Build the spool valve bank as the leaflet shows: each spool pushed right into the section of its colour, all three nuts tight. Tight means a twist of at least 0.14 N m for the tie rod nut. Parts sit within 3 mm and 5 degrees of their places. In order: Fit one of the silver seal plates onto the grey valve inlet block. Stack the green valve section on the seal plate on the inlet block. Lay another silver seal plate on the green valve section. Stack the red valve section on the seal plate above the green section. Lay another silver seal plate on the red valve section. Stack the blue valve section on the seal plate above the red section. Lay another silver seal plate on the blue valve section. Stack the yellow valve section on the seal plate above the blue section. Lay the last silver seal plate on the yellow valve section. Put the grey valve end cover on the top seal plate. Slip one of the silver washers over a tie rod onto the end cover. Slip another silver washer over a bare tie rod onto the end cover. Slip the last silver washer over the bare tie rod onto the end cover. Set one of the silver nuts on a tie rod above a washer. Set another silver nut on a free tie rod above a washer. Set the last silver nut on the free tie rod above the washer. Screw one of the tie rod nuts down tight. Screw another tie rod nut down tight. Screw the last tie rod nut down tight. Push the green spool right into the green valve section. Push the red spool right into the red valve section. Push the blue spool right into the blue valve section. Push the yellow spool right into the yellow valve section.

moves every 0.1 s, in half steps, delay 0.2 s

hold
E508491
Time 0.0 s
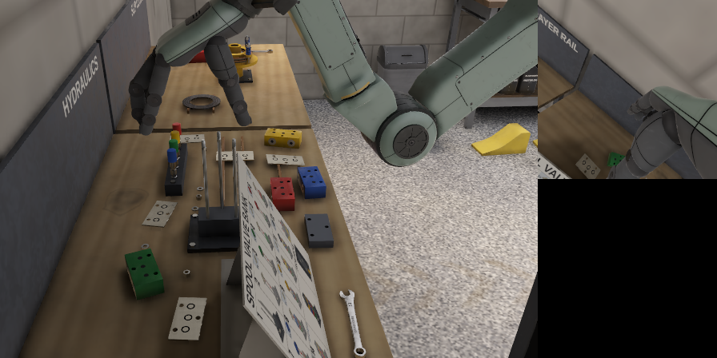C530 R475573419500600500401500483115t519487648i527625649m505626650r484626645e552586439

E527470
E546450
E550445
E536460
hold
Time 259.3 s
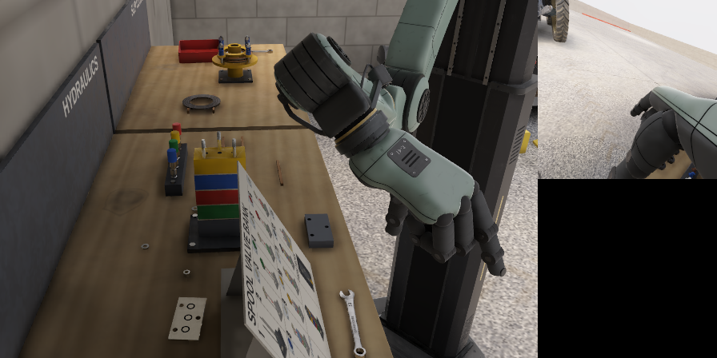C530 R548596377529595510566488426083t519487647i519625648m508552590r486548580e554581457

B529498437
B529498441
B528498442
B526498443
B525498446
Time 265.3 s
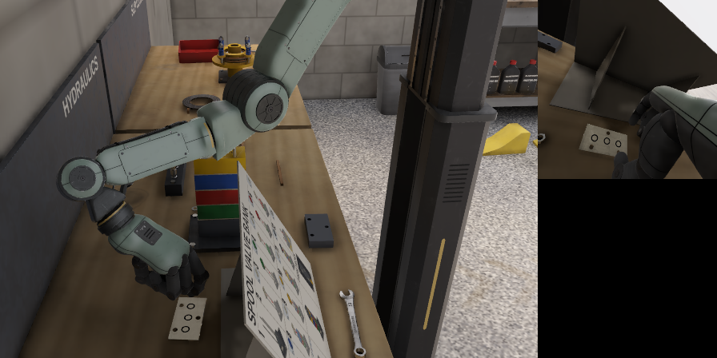C530 R459664430504600503596497471034t520519636i521592637m508552590r486549579e495590478

R509518505498482503500m500500502
R503510502499490502500
hold
hold
hold
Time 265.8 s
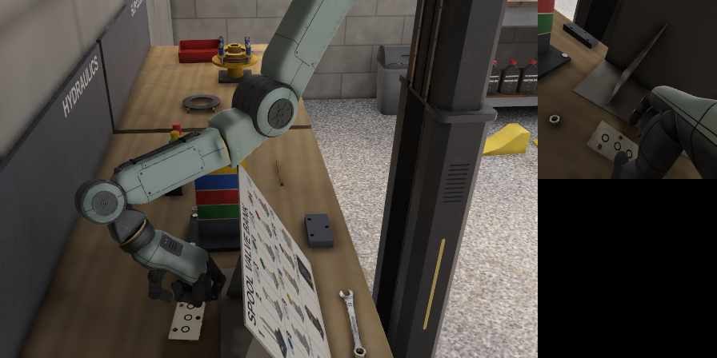C530 R463672432500600500600500497034t521520634i521593636m508552590r487548579e499592477

hold
R498500499
R497502498
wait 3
R502520501
R502540501500502500500
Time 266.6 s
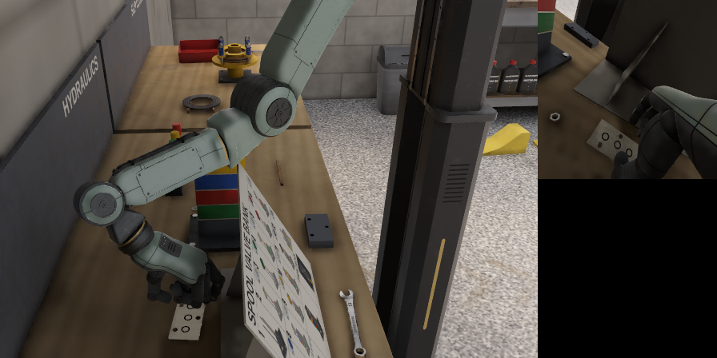C530 R463672432500600500600500497034t521520634i521593636m508552590r487548579e498591476

R500544500
R500538500
R500528500
R500516500
hold
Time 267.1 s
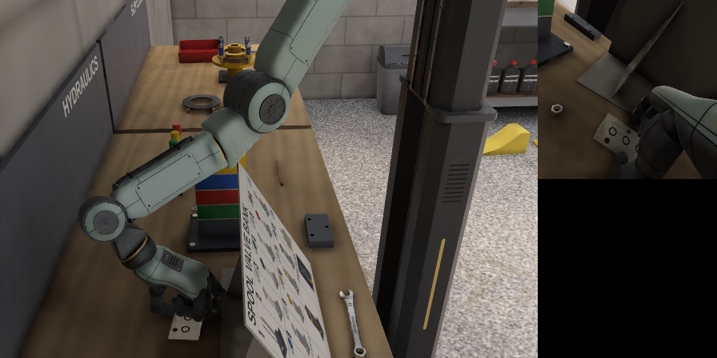C530 R463681432500600500600500496034t521520634i521593636m508552590r487548579e495588474

hold
R500512500
Rt500499502i500499502
Rt499499502
hold
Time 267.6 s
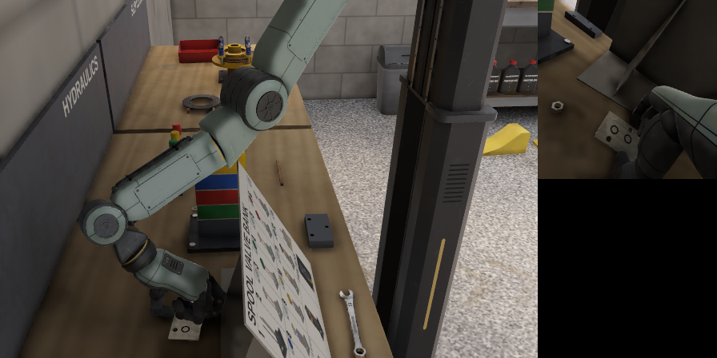C530 R463682432500600500600500496034t521520633i521594635m508552590r487548579e494587473

Rt500502497i500497498
R500512500t501505495i501495495
R500510500t501505495
Ri501495498
Rt500502502m500500499
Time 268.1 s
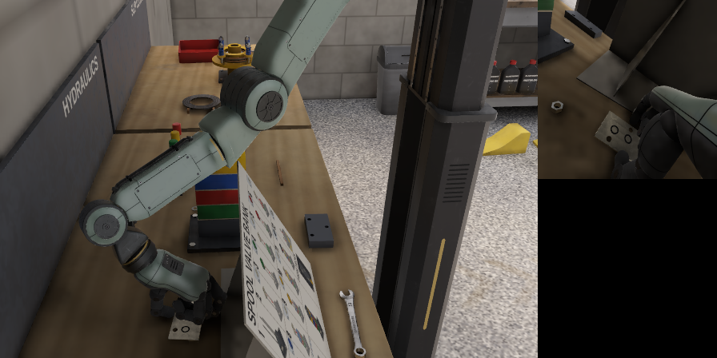C530 R463682432500600500600500496033t521520632i521593634m508552590r487548579e494587473

Rt500511500i502486497m500500497r500501497
R500500500t501521496i504479493m500500496r500500496
R500496500t501525494i504476491m500500496
R500486500t502525492i504476489m500500496r500500497
R500468500m500500496r500500497
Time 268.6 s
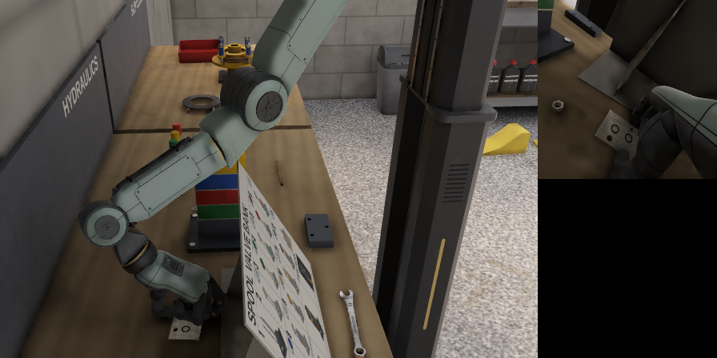C530 R463682432500600500600500496029t522523631i522590632m508553587r486548577e494587473

R502452501i504477490m500500496r500500497
R499450502498502499500m500500496r500501497
R497454498497506498500m500500496r500501497
R484458488493516496500
R470458480491526495500m500501497r500501497
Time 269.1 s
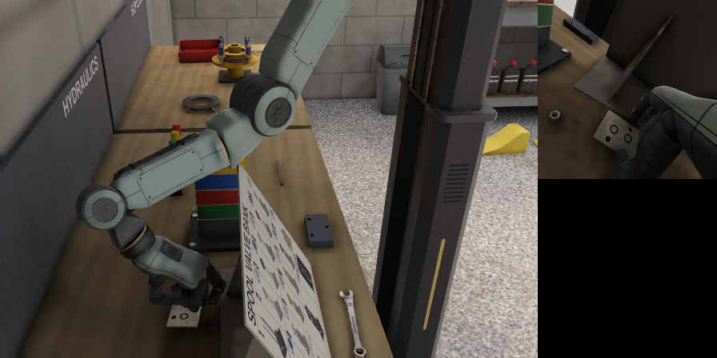C530 R463673432500600500600500495029t522523633i523589631m508553581r486548572e498591477

R461440472488536493500
R460420466484544492500
R473410472482544496500r500502499
R488410481483542497500
R505416489482538496500
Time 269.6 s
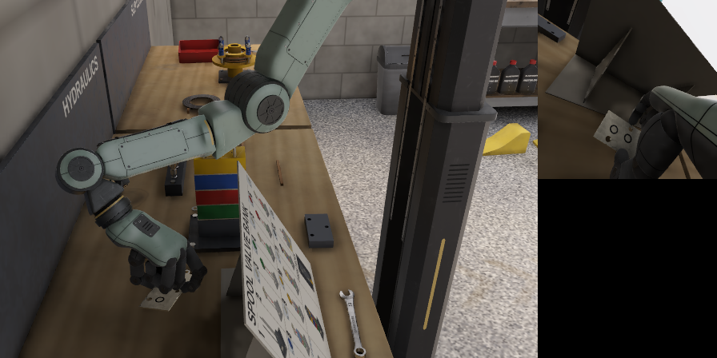C530 R455657425503599489595493468030t522523633i523589632m508554576r486550568e495591480

R516420496482532496500
R524422503484530495500
R534424509483530494500
R546426516482528496500
R555428522482526496500
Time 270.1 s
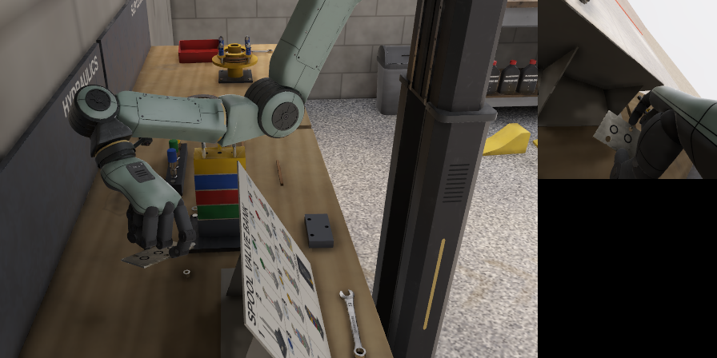C530 R456633422500596473578483440030t522523633i523589632m508554576r486552567e504598490

R563428527480524495500
R570432531480524495500
R575438534479522496500
R574446536479522496500
R559460529483522497500
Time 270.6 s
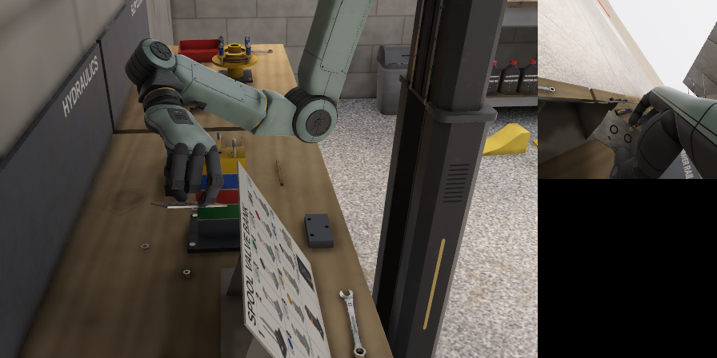C530 R471613428494590457559468426030t522523633i523589631m508554576r486552567e523607502

R540476519487518499500t501526490i502478491
R518492509
R504500500498502499500
hold
hold
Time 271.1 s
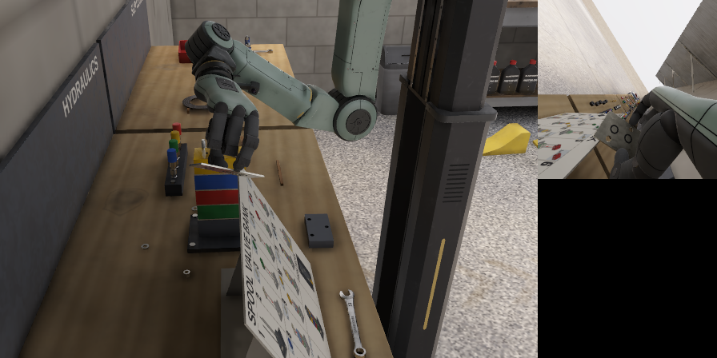C530 R484603434487583446546457422030t522523633i522589631m508554576r486552567e544609510

hold
hold
hold
R500500500
hold
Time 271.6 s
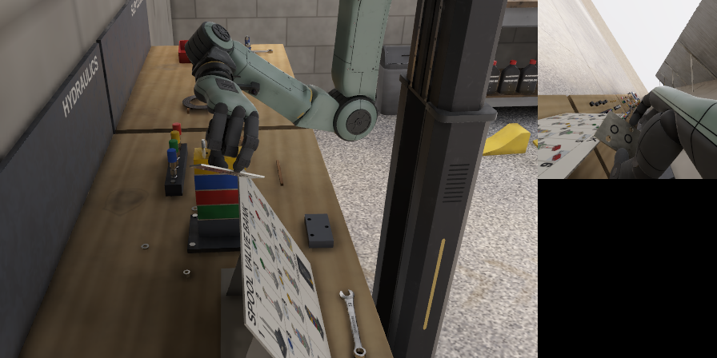C530 R484603434487583446546457422030t522523633i522589631m508554576r486552567e544609510

R502500501
hold
hold
B498500503
B492500511
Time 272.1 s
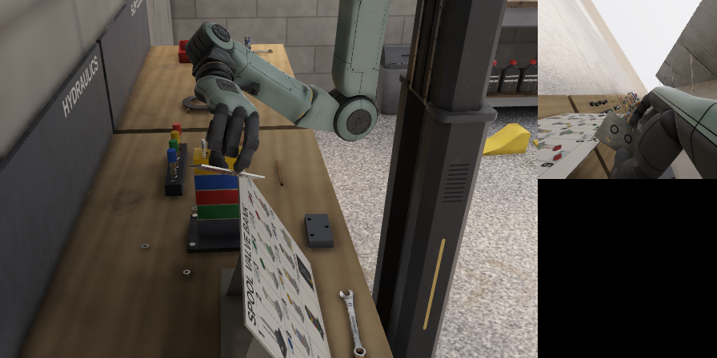C530 R484603434487583446546457422030t522523633i522589631m508554576r486552567e544609510

B483500522
B474499532
B467499542
R507498500 B461498549
B457498555
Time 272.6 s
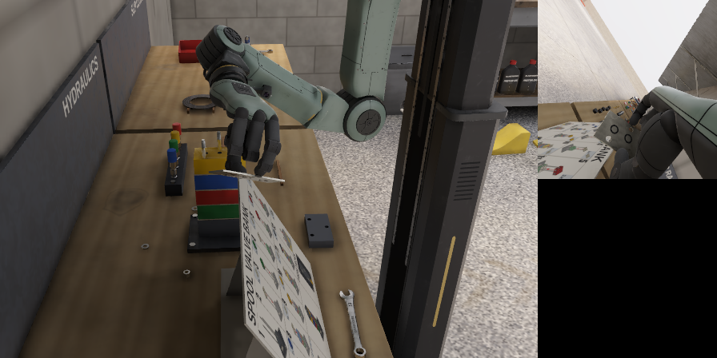C530 R496604430491583446551457426030t522523633i522589631m508554576r486552567e551609510

B455498558
R501498501 B454498559
B454497559
B457498557
B461498549
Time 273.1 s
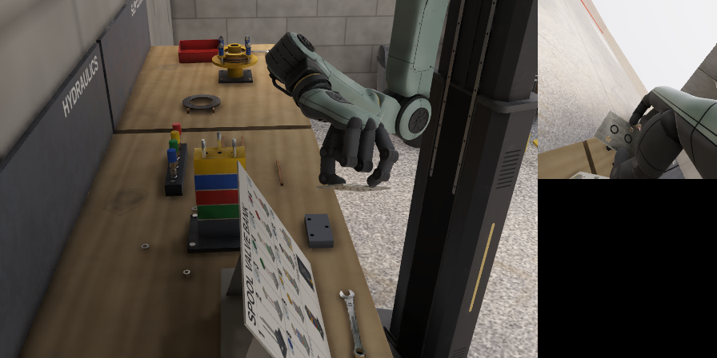C530 R539604422503583445565457438030t522523633i522589631m508554576r486552567e575609512

B467498542
B474499533
R494500499 B483499521
R494500499 B491499511
R493500500t500526489i504478492 B496500501
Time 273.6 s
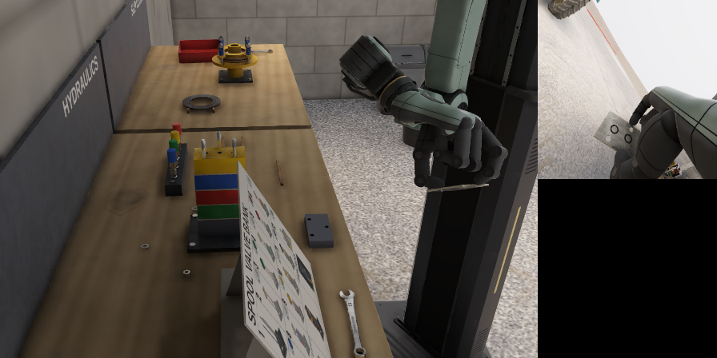C530 R576603422512583446576457451030t522523632i522589631m508554576r486552567e595609517

B492500489
B484500478
R505498504 B475500466
B468501456
B463501447
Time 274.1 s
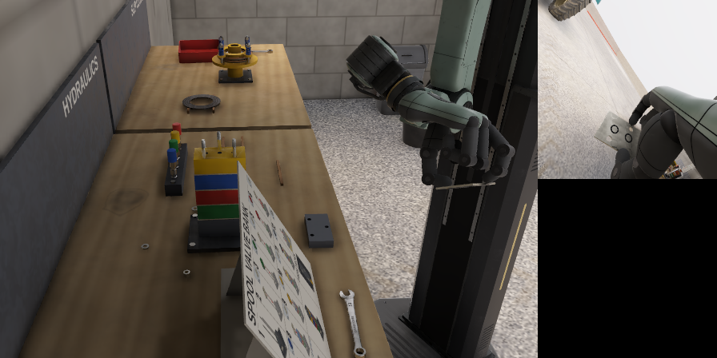C530 R578604425512584446575457450029t521523632i522590632m508554576r486552567e600609520

R498498501 B459502442
B456502438
B455503437
B456503437
B457503441
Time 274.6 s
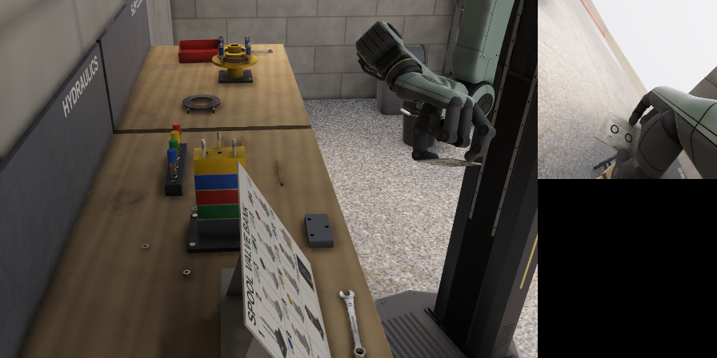C530 R577604445501583445564457436029t521524631i522590633m508554576r486552567e616609533

B461502447
B466502454
B472501462
R498500499 B479501473
B487501483
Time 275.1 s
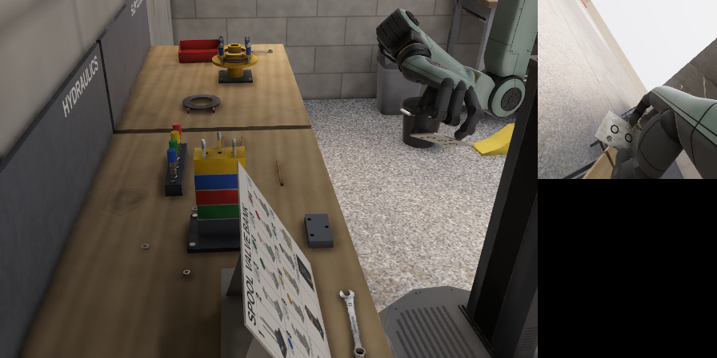C530 R580603466489583446549457424029t521524631i522590633m508554576r486552567e637609543

R499502497
hold
hold
hold
Rt503525491i503476491
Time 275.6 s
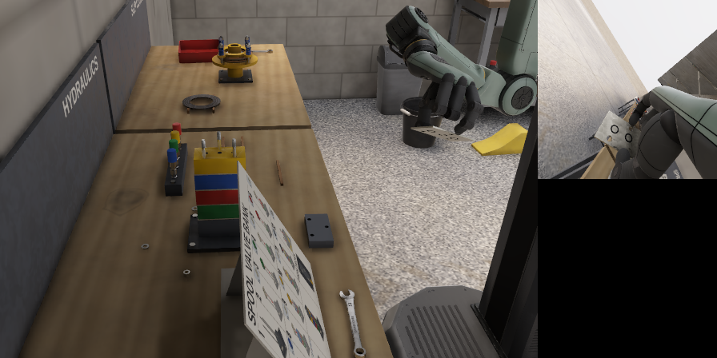C530 R582604471486583447544457421029t521524631i522590633m508554576r486552567e643609545

hold
hold
hold
R484510519 B500500500
R470520540500502500500
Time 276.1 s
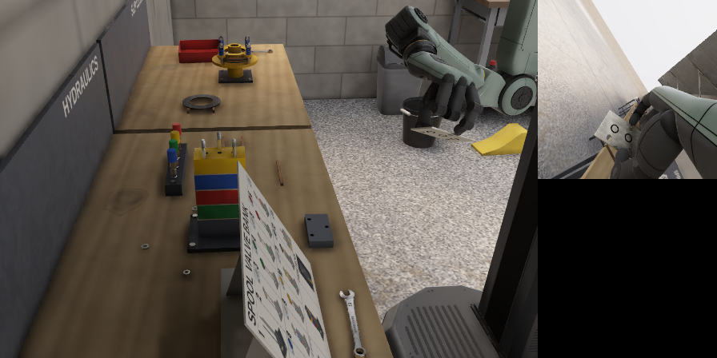C530 R582604470486583447544457421029t522524632i522590633m508554576r486552567e643609545

R456530560503510499500
R448538574508520498500
R446546582512528495500
R445550586515536495500
R447552587516540493500
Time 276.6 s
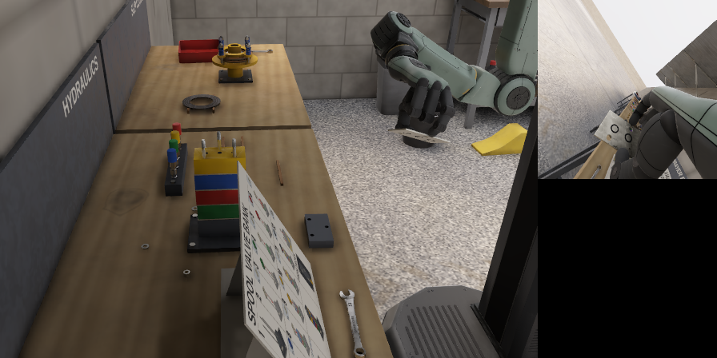C530 R573610483483585449538458417029t522524632i522590633m508554576r486552567e643609546

R449552588515540490500
R449554588515542490500
R450556589513544489500
R453556588513544489500
R455556589512546486500
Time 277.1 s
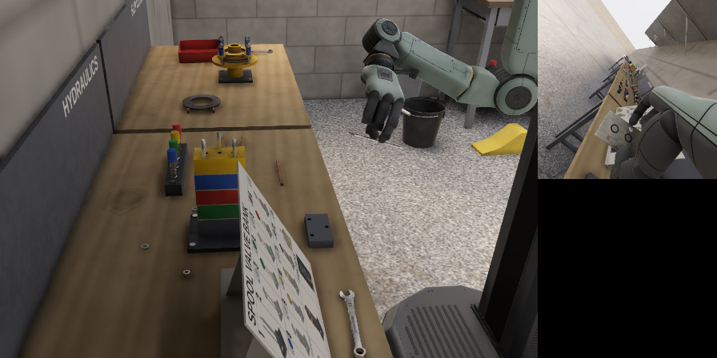C530 R558625507476591468502467406029t522524632i522590633m508554576r486552567e646609546

R457558590511546485500
R457560590510548487500
R458562591510548487500
R460562592508550486500
R460564592506552485500
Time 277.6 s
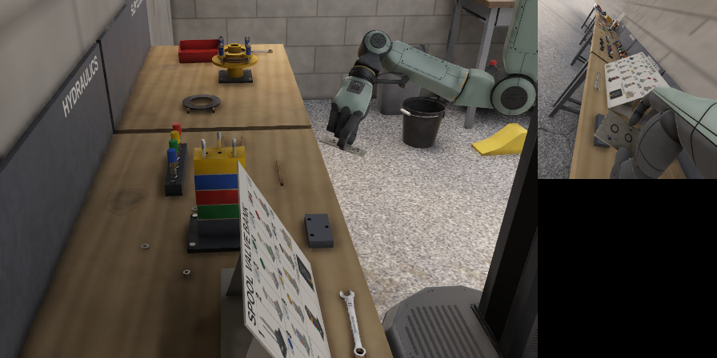C530 R545641533478597486459478412029t522524632i522590633m508554576r486552567e646609545

R463566592506552485500
R466566591506552485500
R468566590505554484500
R471568590502558485500
R473566582501558487500
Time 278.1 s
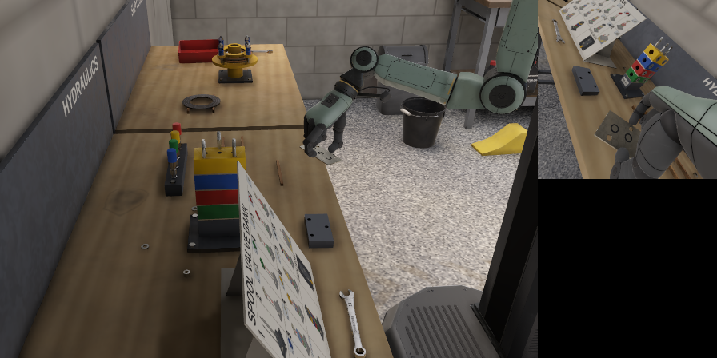C530 R535660558490599497420490440029t522524632i522590633m508554576r486552567e641609548

R482556563500550488500
R488544544499542490500t500525490i504476490
R493536524500528493500
R496530507501514498500
R498524499502506501500
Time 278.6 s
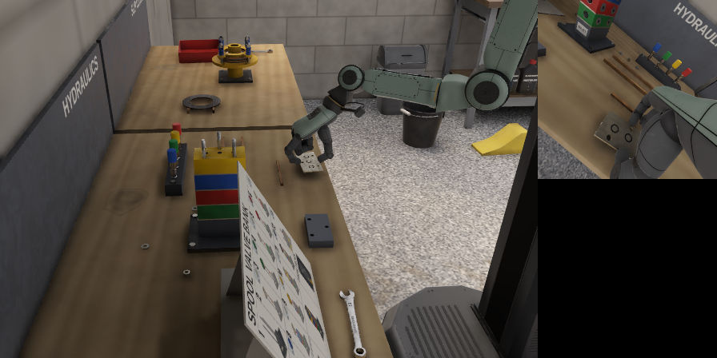C530 R530677578503600497401503485029t522524631i522590633m508554576r486552567e634609551

R501516498
R500506500
hold
hold
R500500500
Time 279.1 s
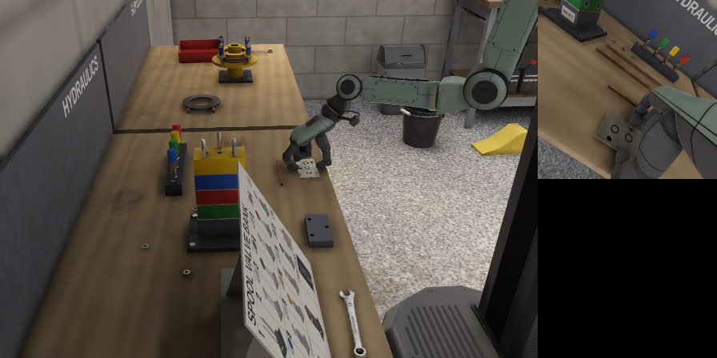C530 R529682579504600497400503491029t521524631i522590633m508554576r486552567e633609552

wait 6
R500500500
Rt501518494i502482494
Rt500505499i500495499
Rt500500501i500500501
Rt499499502i500501502
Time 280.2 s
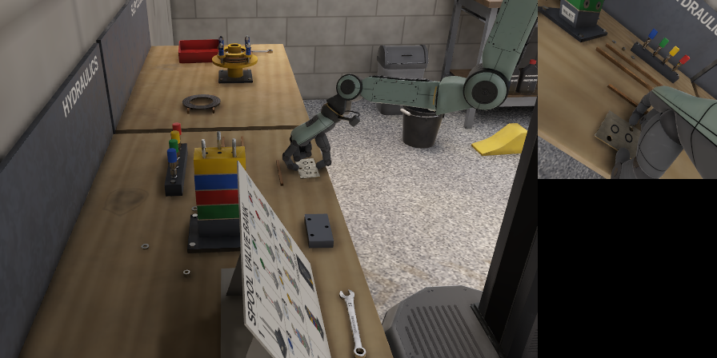C530 R529682579504600497400503491029t521524631i522590633m508554576r486552567e633609551

Rt498499502i500502503
Rt499498503i500502504
Rt498496506i498505507
Ri498506508
Rt499498504i498508507
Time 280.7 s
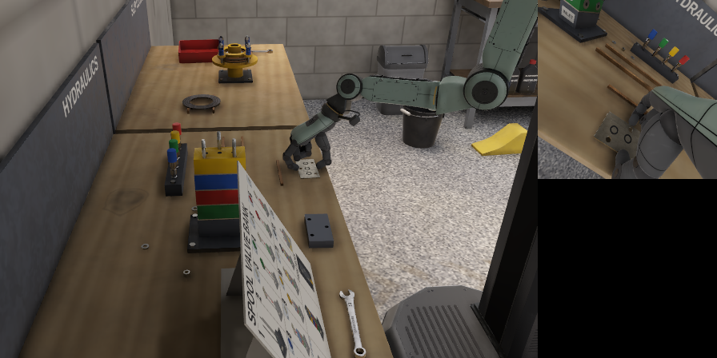C530 R529681579503600497400503491031t520522634i522590635m508554576r486552567e633609551

Rt499500501i498511505
R502510501t501500501i498512504
R500498500t501500500i498514503
R500484500i498514503
R499472502498500496500i499509501
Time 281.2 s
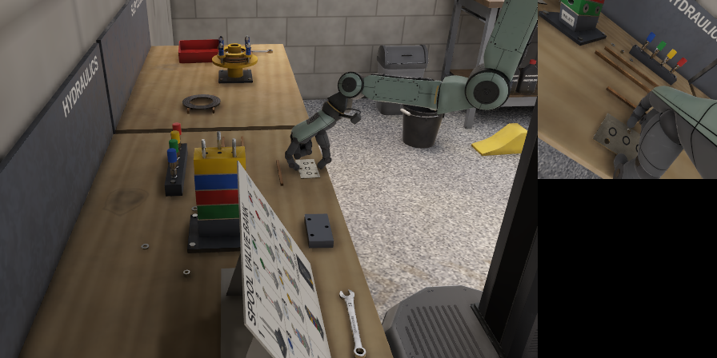C530 R529680579502600497400502491033t518519640i521589641m508554576r486552567e634609551

R500466504492500498500t500499500i500497498m500499504r500498504
R500478512480502498500t500498500i501494497m500500507r500497507
R500494523469502498500i501494498m500500507r500497508
R498500536459502499500t500498500i500497499m500500507r500499507
R497500540453502498500m500499506r500500505
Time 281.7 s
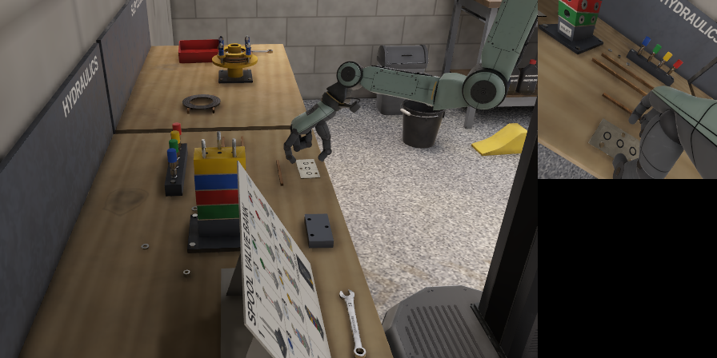C530 R529674579504599489400503492039t520518640i519599642m508553580r487550571e632608553

R498496538454502499500m500499505
R500496532461502500500
R502502517472500500500r500500501
R501506503484500500500
R501506498
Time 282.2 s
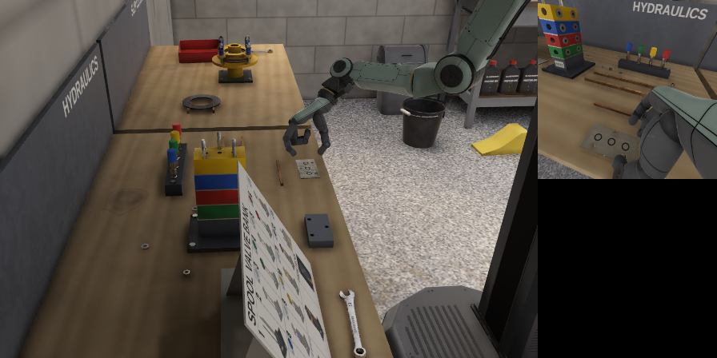C530 R529673587504587451400501492039t519516640i520596641m508552589r486549579e619604568

hold
hold
R499504497t500500499
R498516487500498500500t501503496i501498497
R497526477500496500500t501506499i501495499m500500499r500500499
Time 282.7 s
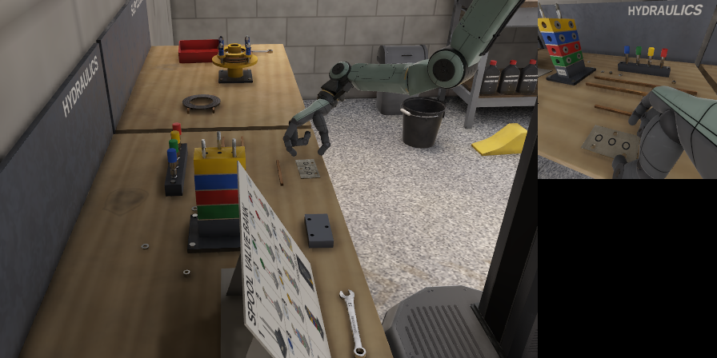C530 R529674588504583444400500492039t519516640i520596641m508552589r486549580e617602571

R497518482t500501498i500500498m500501500r500499500
R500508493t500502500i500498500r500499500
R502516489t500507498i501493498m500500497r500500498
R502526480t500499499i500501500m500500501r500501500
R502524485t500503499i500497499m500500499r500501499
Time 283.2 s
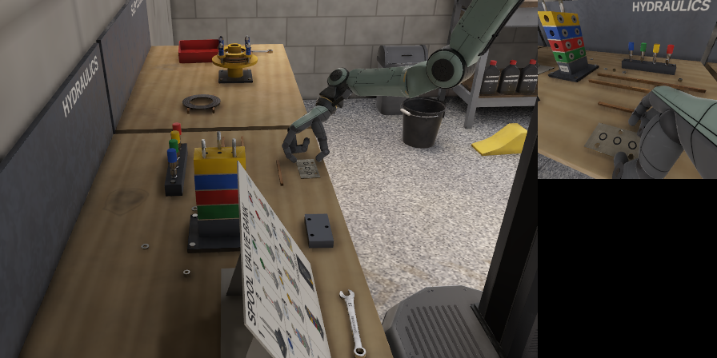C530 R529678584506583445400500491034t520520637i520593639m508553589r487548579e616602571

R500516496500500500500t501506498i501494498m500500496r500500497
R502516497t500504499i500498499m500500496
Ri500499499m500500496r500500497
Rt498499500i499503500m500500496r500500497
Rt498498500r500500497
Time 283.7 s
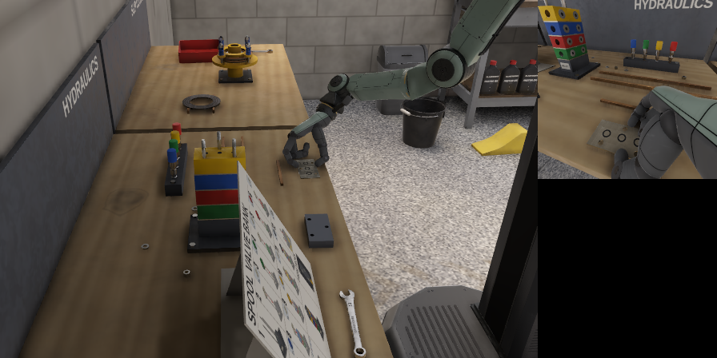C530 R529681582505583444400500490028t522523635i522588636m508553585r486549576e616602570

Ri499504501r500501498
Rt498498499i499503500m500500501r500501500
Rt498501499i499501500m500500503r500500502
Rt499509498i501493498
Rt500518495i502483495m500500499r500500499
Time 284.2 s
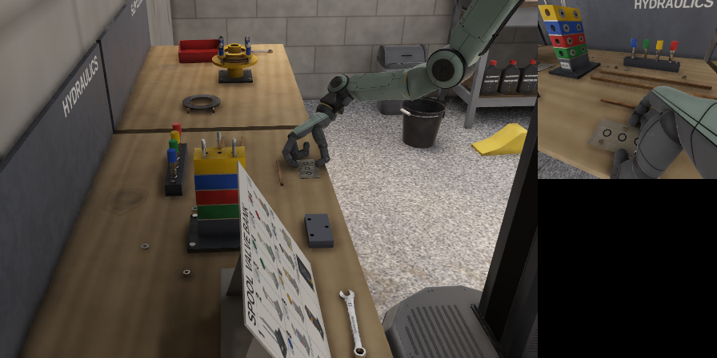C530 R529682582505583444400500490029t522523633i522589635m508553582r486549573e616602570

Rt501525493i504477492m500500496r500501497
hold
Rt501525492i504477491m500500496r500501497
Rt500525491r500501497
Rm500501497r500501497
R502506497
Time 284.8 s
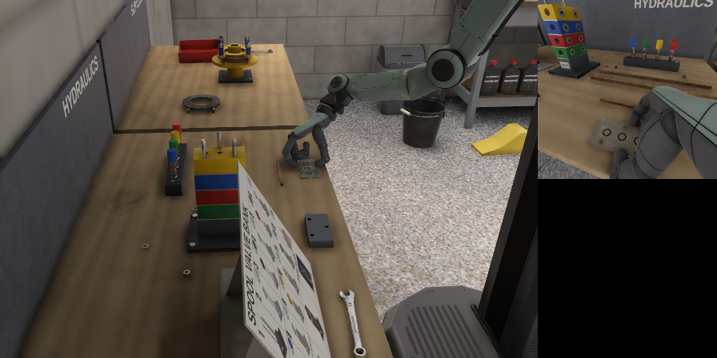C530 R529682582505583444400500491029t523523633i523589634m508553579r486550571e616602570

R502500497
R501490498
R500472500
R500454500
R500450500
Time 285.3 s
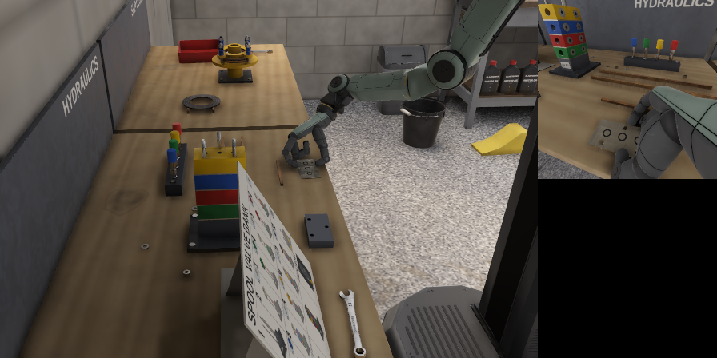C530 R529681581506583445400500490029t521523633i523589635m508554576r486551568e616603570

R500456500
R500474500
R499490502
hold
hold
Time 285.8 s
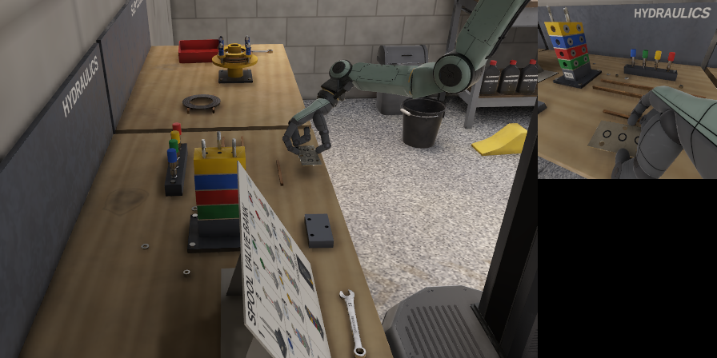C530 R529671581505583445400500491029t521524633i523589635m508554576r486551568e620604567

Rt503524492i502476490m500500499r500501499
hold
hold
R498500499
hold
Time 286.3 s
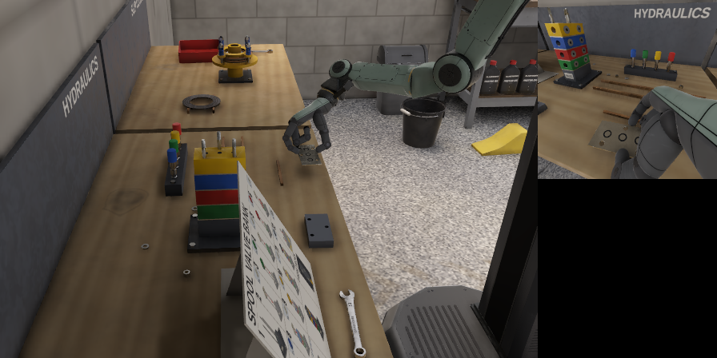C530 R529670581506583445400500490029t522523633i522589635m508554576r486552567e619604567

hold
R500498500
hold
R499492495500506500500
R497480482500518500500
R492466465499526502500
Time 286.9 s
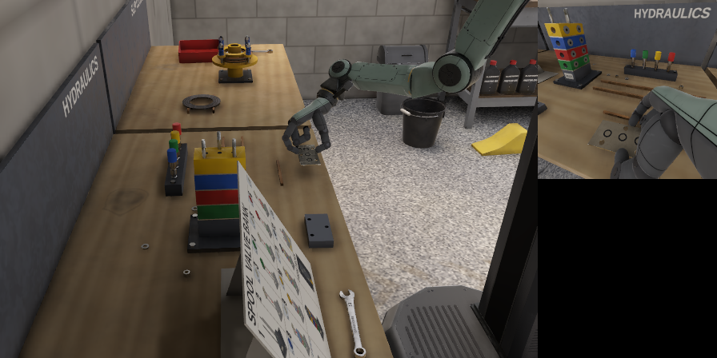C530 R529670581505583444400500491029t522523633i521589634m508554575r486552567e619604567

R486450448499530502500
R481440438499534502500
R474432429498536503500
R469428426500534504500
R468430428500532504500
